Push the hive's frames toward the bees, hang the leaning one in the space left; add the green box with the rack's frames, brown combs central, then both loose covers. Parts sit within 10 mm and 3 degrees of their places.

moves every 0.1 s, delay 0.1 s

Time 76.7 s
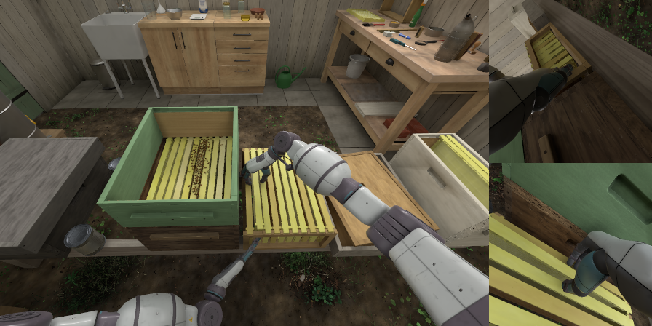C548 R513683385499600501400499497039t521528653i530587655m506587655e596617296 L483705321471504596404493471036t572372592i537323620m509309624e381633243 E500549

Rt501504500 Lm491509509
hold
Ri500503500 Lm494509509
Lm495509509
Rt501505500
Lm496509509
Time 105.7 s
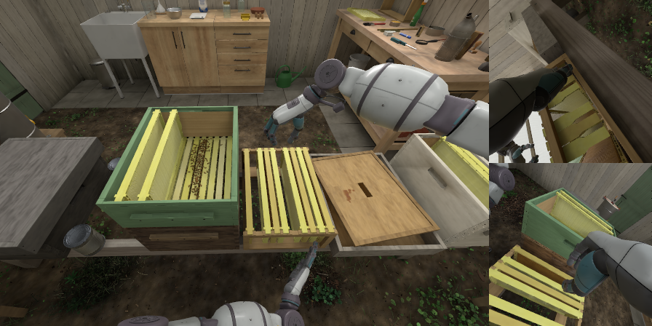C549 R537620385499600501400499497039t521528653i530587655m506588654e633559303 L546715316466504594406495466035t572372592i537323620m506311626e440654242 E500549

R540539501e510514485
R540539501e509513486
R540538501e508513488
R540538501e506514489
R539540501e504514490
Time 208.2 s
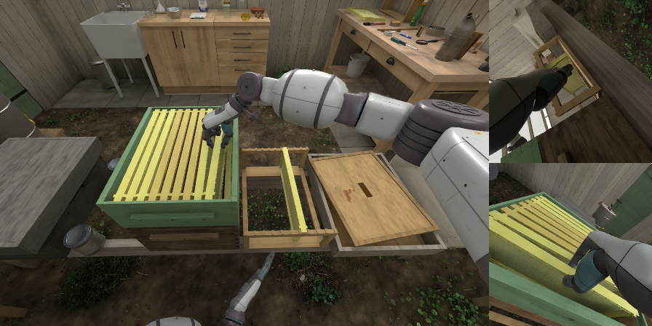C549 R474624384493600500400493499008t523538653i524577654m509555579e596562325 L497707304466504594406495466035t572372592i537323620m506310626e393642234 E500549

hold
hold
hold
R501501500t502519494i503482494
R501500500t500499500i500499500
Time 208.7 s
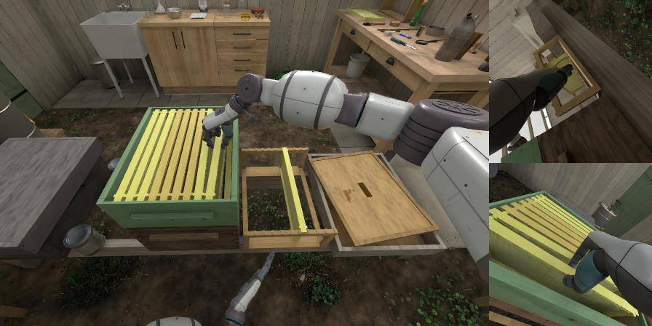C549 R474625385492600501400492499008t523538653i524577654m509555579e597562325 L497708304466503594406495466035t572372592i537323620m506310626e393642234 E500549

R501499500i500501500
R502499500499500501500
R502497501499499507500t500501500
R502495501499499513500t500500499i500500499
R502495501499499515500t500496500i499504500m500500501
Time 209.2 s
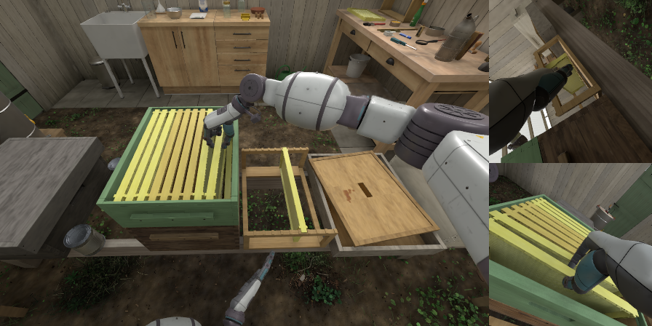C549 R474624385486599500401486498012t523535653i523579655m509555579e598564324 L497708304466504594406495466035t572372592i537323620m506310626e393642234 E500549

R500495500500499514500t500491500i499510500m500499506
R495497500500500509500t499492500m500500507
R490500500500500504500t499497500i499504500m499500507e497505500
R487500500m499500507
R488500500i500499500m500500503
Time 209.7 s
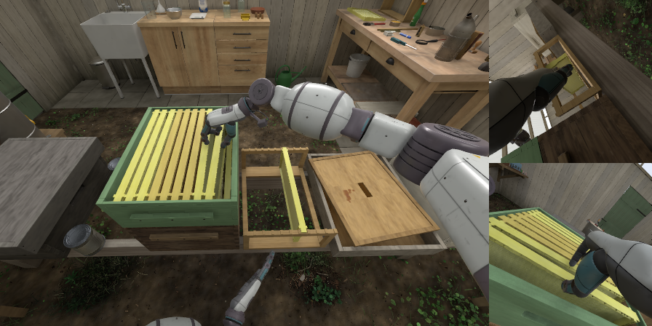C549 R471622385470596500405470498025t522527653i522588654m509555587e601573320 L497707304466503594406495466035t572372592i537323620m506310626e393642234 E500549

Rt500502500m500500503
R497498499t500503500m500500503
R501494500
R502488500
R504479500t500503500
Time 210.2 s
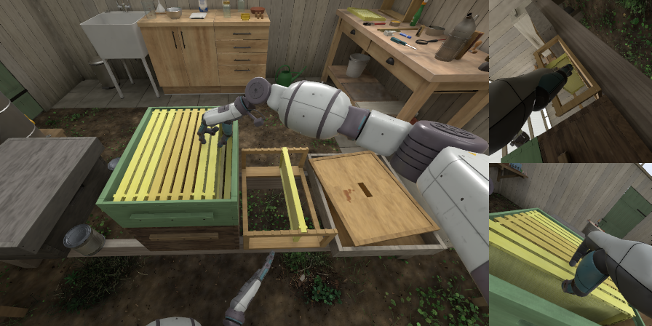C549 R469620385470596500404470498023t521528653i522588655m508554592e599572321 L497707304466503594406495466035t572372592i537323620m506310626e393642234 E500549

R509473499500500499500e509482501
R525474500500500497500t500499500e519478497
R542481500500500495500t500499500e527480492
R553491499500500494500e532485487
R556495499500500493500e532487485
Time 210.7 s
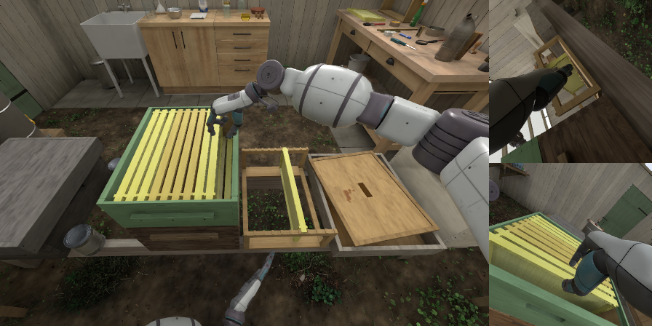C549 R482610385475597500403475498022t521529653i522588655m508554592e607564320 L497708304466504594406495466035t572372592i537323620m506310626e393642235 E500549

R557498500499500493500e531487485
R556498500499500493500e529488484
R556500499499500493500e528489483
R556504499500499493500e526490483
R554516499500499494500
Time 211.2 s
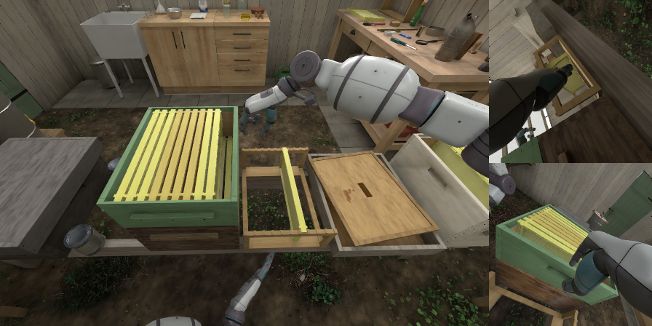C549 R511609385486599500401487498022t521529653i522588655m508554592e623558312 L497708304466503594406495466035t572372592i537323620m506310626e393642235 E500549

R550524500500500495500
R543536500
R536544501499500498500e511514486
R531549501e507516489
R530549502e506517489
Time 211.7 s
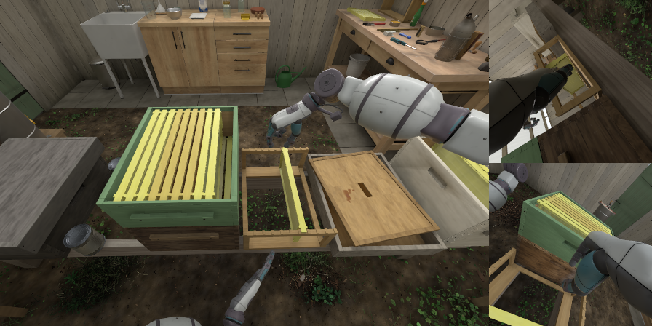C549 R534625385492600500400492497022t521529653i522588655m508554592e633562303 L497707304466504594406495466035t572372592i537323620m506310626e393642235 E500549

R530551500e505520489
R529549501e503519490
R529549501e501519491
R528550501e499520492
R525552500e497521494
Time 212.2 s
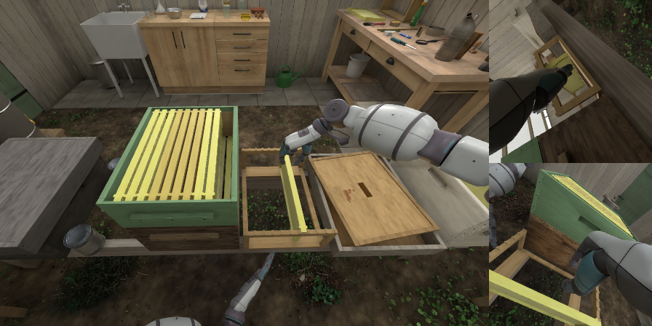C549 R549651385492600500400492497022t521529653i522588655m508554592e635571298 L497707304466504594406495466035t572372592i537323620m506310626e393642235 E500549

R520553500e493522496
R514552500e489523498
R508548501e487522500
R504540500e488518501
R501530499e490514501
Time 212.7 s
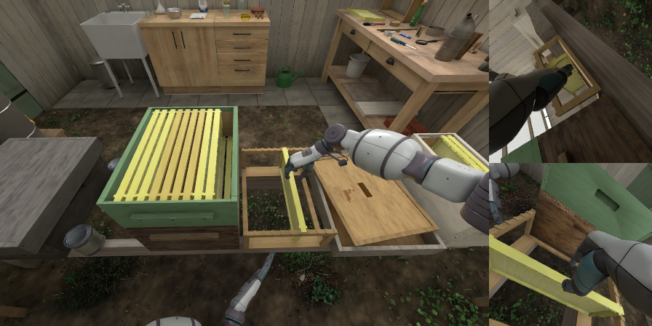C549 R557677385492600499400492498022t521529653i522588655m508554592e630583296 L497708304466504594406495466035t572372592i537323620m506310626e393642234 E500549

R500521500e493509501
R499519499
R500511500
hold
hold
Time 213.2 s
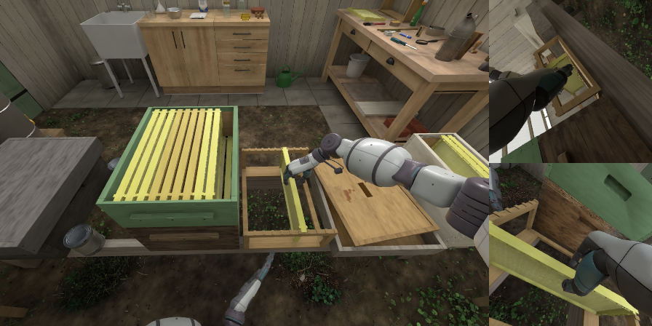C549 R557686385493600500400493498022t521529653i522588655m508554592e626588296 L497707304466503594406495466035t572372592i537323620m506310626e393642234 E500549

R500500500
Rt500502500i500499500
R500501501t500505500i500496500
R500501502t500505500
Rt500505500i501496500
Rt500504500i501496500
Rt500504500i501496500
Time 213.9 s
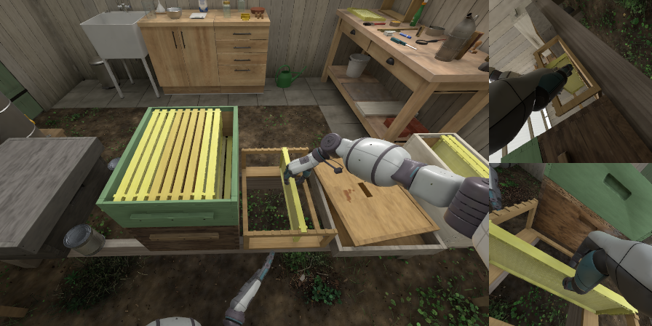C549 R557686386493600500400493498015t522534653i523584655m508554592e626589297 L497707304466503594406495466035t572372592i537323620m506310626e393642234 E500549

Rt500504500i500496500
Rt500499500i500496500
Ri500496500
Rt501514496i502488497m500500499
R500499500t503529491i504476491m500499496
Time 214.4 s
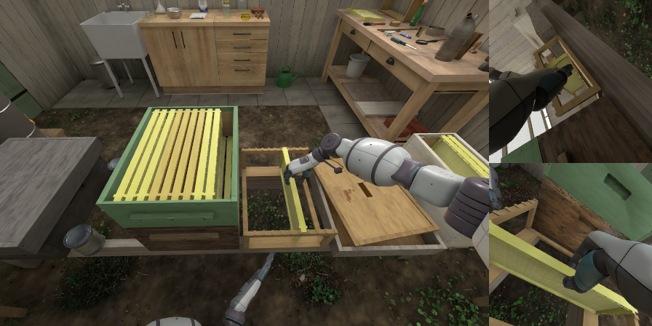C549 R557686386493600500400493498011t522536654i523579655m508554593e626589297 L497707304466503594406495466035t572372592i537323620m506310626e393642234 E500549

Rt504539484i506466484
R500499500m500500496
Rt504538485i506466485m500500496
Rm500500496
Rm500500496
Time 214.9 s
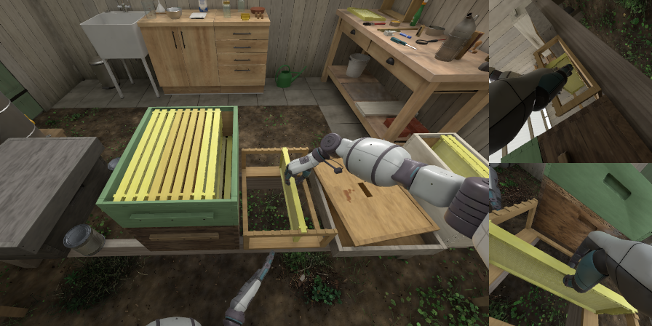C549 R557686386493600500400493498007t522539653i524577654m509554587e626588297 L497707304466503594406495466035t572372592i537323620m506310626e393642234 E500549

hold
R499498500m500500496
hold
Rt505538484m500501497
R500499500
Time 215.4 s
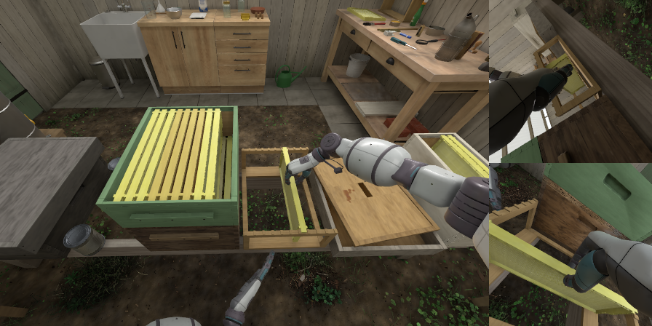C549 R557686386493600500400493498007t521539653i523577654m509554581e626588297 L497707304466503594406495466035t572372592i537323620m506310626e393642234 E500549

R500498500
R500497500m500501499
R499493500
R499488500
R500481500
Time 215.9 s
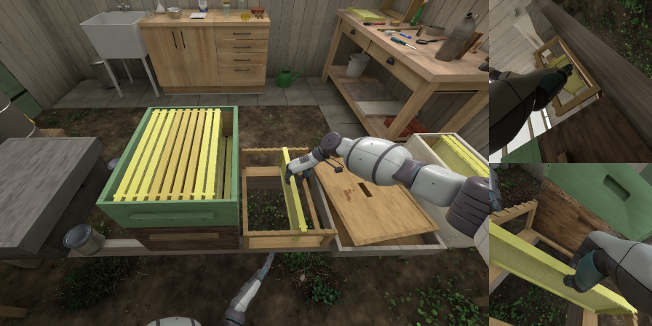C549 R557685386493600500400493498008t522539653i523577654m509556579e626588297 L497707304466503594406495466035t572372592i537323620m506310626e393642234 E500549

R501476500
R501470500e511484499
R500467500e511482499
R500461500e512480499
R500454500e513478498
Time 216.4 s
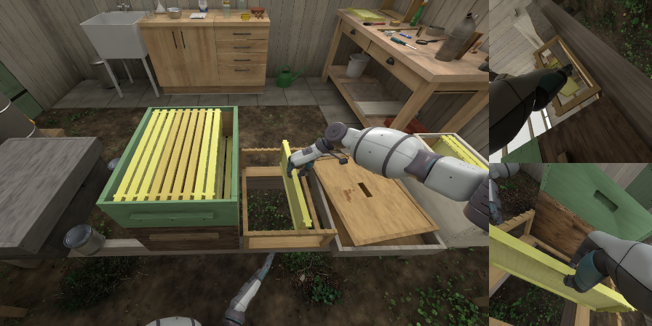C549 R557671386493600500400493498008t521539653i523577654m509556579e631582296 L497708304466503594406495466035t572372592i537323620m506310626e393642234 E500549

R500447500e514476498
R500443500e514475498
R496444499e511476499
R492444500e508477501
R485445500e504478504
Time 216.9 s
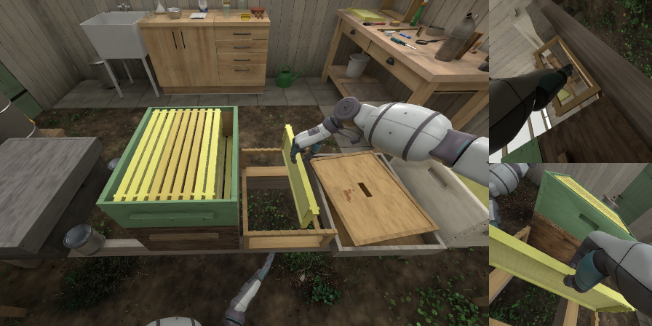C549 R556644386493600500400493498008t521539653i523577654m509556579e638570295 L497708304466503594406495466035t572372592i537323620m506310626e393642234 E500549

R479448500e500480507
R474449500e497481510
R471450500e494482512
R470451500e493482512
R470450501e491481513
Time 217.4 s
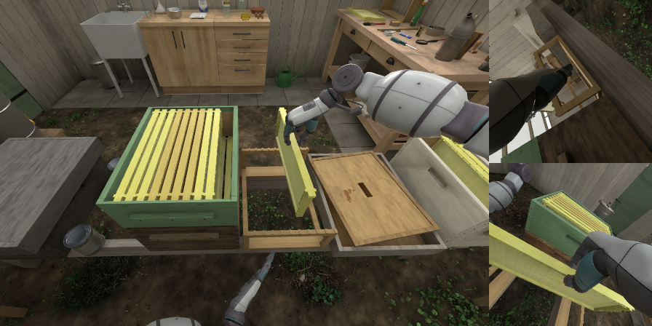C549 R545618385493600500400493497008t521539653i523577654m509556579e638560298 L497707304466503594406495466035t572372592i537323620m506310626e393642234 E500549

R470452500e490481514
R469452500e489481514
R469452500e487481515
R468452500e485480516
R465456500e482481517
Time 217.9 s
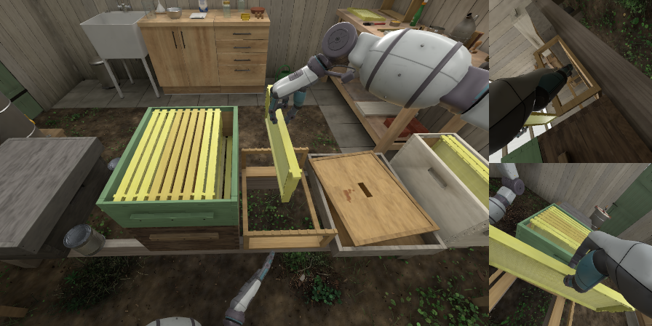C549 R529594386493600500400493497008t521539653i523577654m509556579e633550305 L497707304466503594406495466035t572372592i537323620m506310626e393642234 E500549

R460461500e478482519
R455468501e475484520
R450476501e471487522
R447485500e468491522
R446491500e466495521
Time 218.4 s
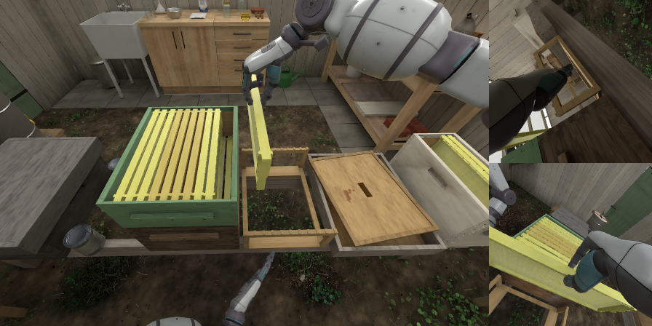C549 R506577385493600500400493497008t521539653i523577654m509556579e621541315 L497707304466503594406495466035t572372592i537323620m506310626e393642234 E500549

R450497500e468496518
R457501500e472498515
R467501500
R476501500
R485500500
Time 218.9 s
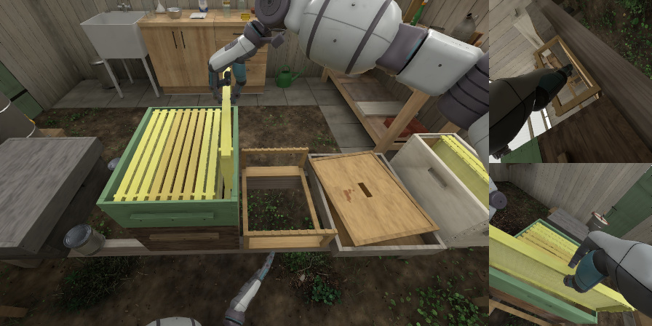C549 R484577385493600499400493497008t521539653i523577654m509556579e605539324 L497708304466504594406495466035t572372592i537323620m506310626e393642234 E500549

hold
hold
hold
hold
hold
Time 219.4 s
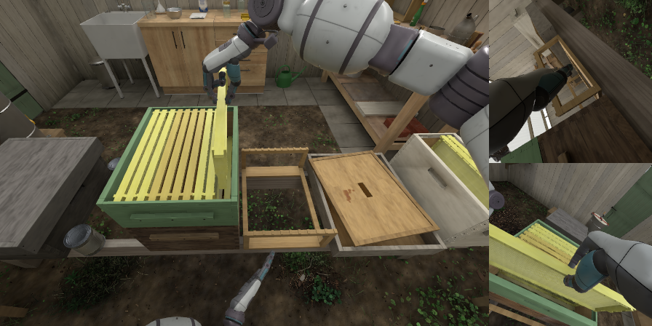C549 R482577386493600500400493497008t521539653i523577654m509556579e602540326 L497708304466503594406495466035t572372592i537323620m506310626e393642234 E500549

hold
R500500499
hold
Rt507538484
hold
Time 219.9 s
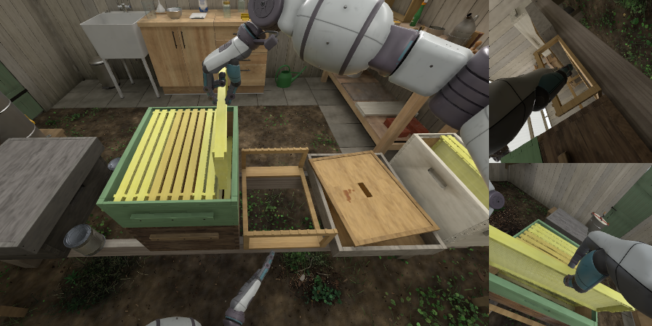C549 R482577385493600500400493497008t521539653i523577654m509556579e602540325 L497708304466503594406495466035t572372592i537323620m506310626e393642234 E500549

hold
R500504500500501499500
R500509500500501498500
R500513499
R500514499501501499500e501502500
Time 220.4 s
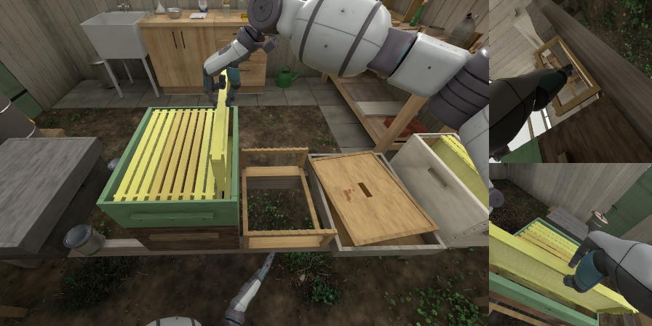C549 R482580385494600500400494498008t522539653i523577654m509556579e602540326 L497708304466503594406495466035t572372592i537323620m506310626e393642234 E500549

R500517499e502504499
R500518499e500507500
R500518500e500509500
R500517500e500509500
R500510500500500500500e500505500
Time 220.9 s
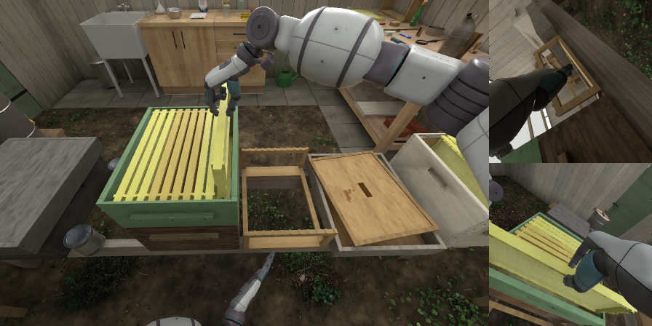C549 R482589385495600500400495499008t522539653i523577654m509556579e603543325 L497707304466504594406495466035t572372592i537323620m506310626e393642234 E500549

hold
hold
hold
R500507500
R500516500499499500500
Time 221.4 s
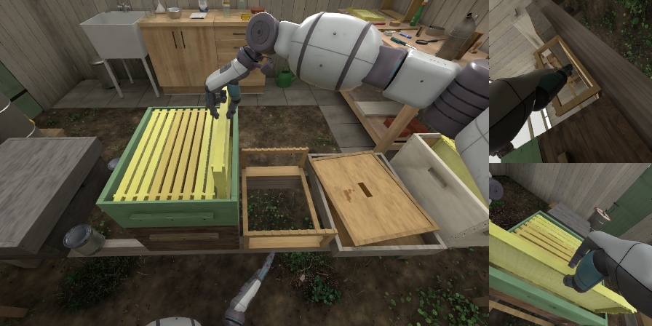C549 R482591385495600500400495499008t522539653i523577654m509556579e603545325 L497707304466503594406495466035t572372592i537323620m506310626e393642234 E500549

R500528500
R500534501499499499500e496516500
R499540500499499499500e495517500
R499540500e495518499
R498534499499500500500e496517499
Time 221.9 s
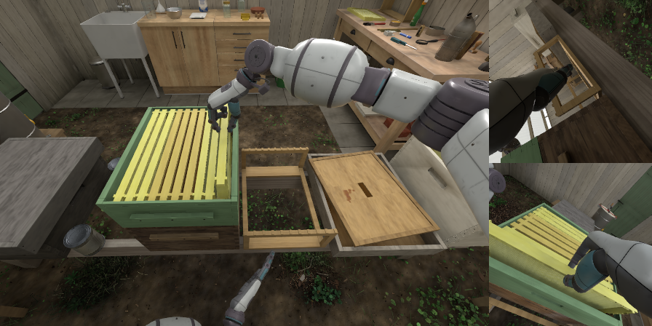C549 R481607385496600498400496497008t522539653i523577654m509556579e601552325 L497707304466504594406495466035t572372592i537323620m506310626e393642234 E500549

R498526499e497513499
R498517499e498508500
R499510499
R500506499
R500506500
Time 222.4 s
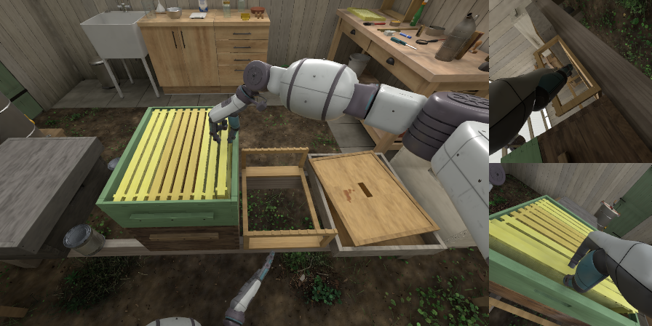C549 R481618385496600498400496497008t522539653i523577654m509556579e600558325 L497707304466504594406495466035t572372592i537323620m506310626e393642234 E500549

R500506502
R500506503
R500506501501500500500
R501505498
R501503497501500500500
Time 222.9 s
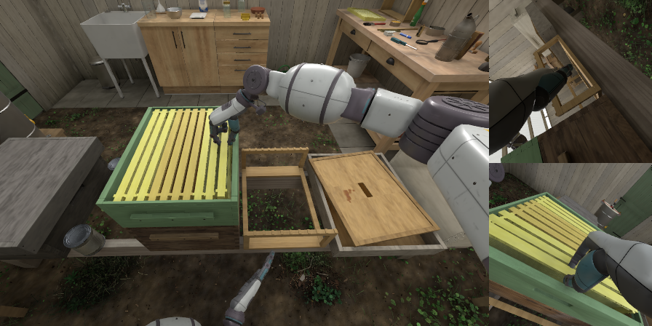C549 R481621386496600498400496498007t522539653i523578654m509556579e599560325 L497707304466503594406495466035t572372592i537323620m506310626e393642234 E500549

hold
hold
R501503499t505529489i504474490 L503497500499500496500
Rt502510498i502491498 L506494499498499492500
Rt500499500i500501500 L509491498498499488500
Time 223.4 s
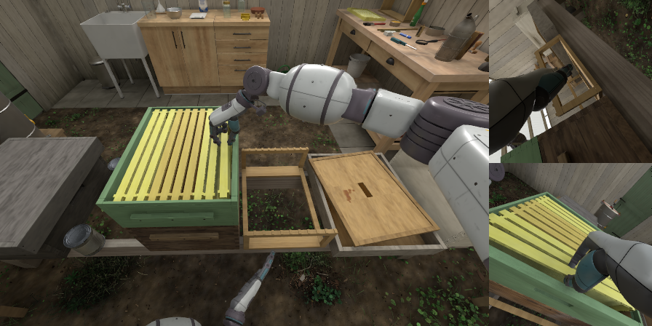C549 R481621385496600499400496497007t521539653i523578654m509556579e599560324 L498707304466505594406498466035t572372592i537323620m506310626e393642234 E500549

L512489497498499485500
Rt500499500 L514487497497499483500
R501501499t501498500i500500499 L514486497497499482500e502500501
R501498499t501495500i500502500 L514486497497500482500
R501493500t501494500i500502500 L514486497497500482500
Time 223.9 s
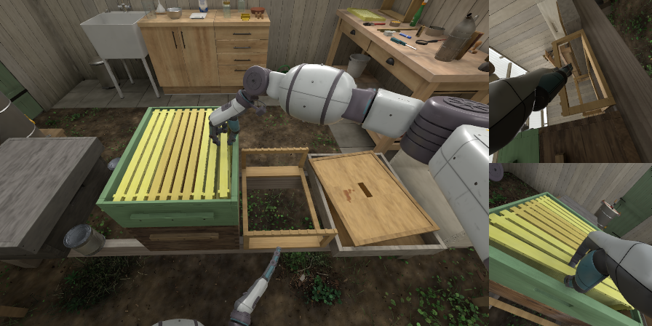C549 R481621385496600499400496497009t520539653i523581654m509556579e599560325 L504701302468519593409522464035t572372592i537323620m506310626e394643233 E500549

R502481500t501494500i500502500 L514487497496499482500
R504471500500501499500t500494501i499500500e505483501 L514487497497499482500
R511465498498505498500i500499500m500499504e512476499 L514487496497499483500
R520468497497510496500t500500501m500500507e519474495 L513487496497499483500
R530483497496515495500m500499505e526478490 L513487497497499482500
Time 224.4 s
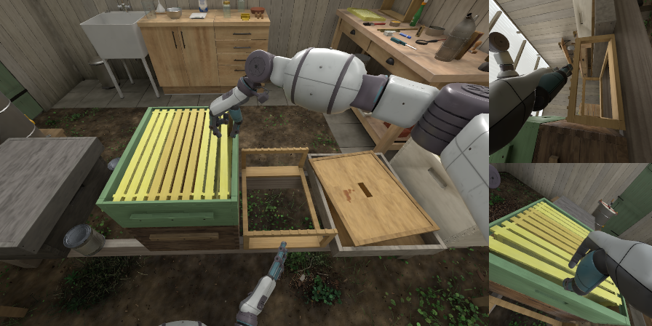C549 R484609385498600498400498502016t521532653i523582654m509555581e602554324 L511695300476534591421547461035t572372592i537323620m506310626e396644232 E500549

R535500496495518495500t501502500i500500501m500497506 L513487497497499482500
R537512495494519494500m500498505 L514488496497499482500
R537513496495518494500m500499505 L514487498497499482500e505502501
R536511496495518494500 L513487498497499482500
R537512496495518494500m500501502e522490487 L512487498497499482500
